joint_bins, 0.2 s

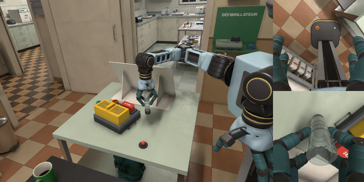R joints 107 98 -101 122 92 -97 37, 349 -415 150, 0 1 -100, 97 -23 -1, 22, tips 19 -18 129, 19 20 131, -19 4 125, -19 -6 126. L joints 113 44 -87 126 -66 95 -6, 331 107 248, 0 0 -100, 0 -100 0, 112, tips 19 66 131, 19 -66 131, -19 -66 131, -19 66 131. Torso joints 706. Base. Camera 680 292 632, -32 -82 -47, -92 39 -5

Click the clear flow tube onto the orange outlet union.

128 119 134 86 127 123 137 16 128 128 128 128 128 128 128 128 128 128 128 128 128 128 128 128 128 128 128 255 128 128 128 128 128 128 128 128 128 128 128 128 128 128 128 128
